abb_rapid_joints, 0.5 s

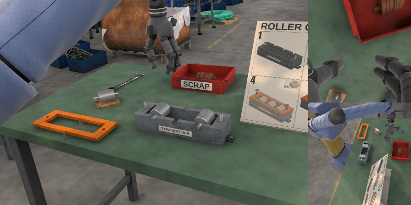R joints 122 10 -119 85 -70 32 -102, 836 30 954, 1 0 -100, -8 -100 0, 65, tips 0 -46 177, 15 42 178, -15 42 178. Torso joints 514. Base. Camera 63 -713 1306, 63 65 -42, 69 -72 -8
MoveAbsJ [121.9,10.4,-118.6,85.2,-70.4,32.0,-102.5], vmax, fine, tool0;
g_MoveTo 65.3;
Set_thumb [0.0,-45.7,176.6];
Set_index [15.2,42.0,178.0];
Set_middle [-15.2,42.3,177.7];
Set_torso [514.1];
Set_base [0.0,0.0,0.0];

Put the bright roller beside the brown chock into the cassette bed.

MoveAbsJ [123.8,10.1,-113.3,98.5,-68.2,30.0,-77.4], vmax, fine, tool0;
g_MoveTo 61.0;
Set_thumb [0.0,-42.5,176.6];
Set_index [15.2,41.3,177.8];
Set_middle [-15.2,41.7,177.6];
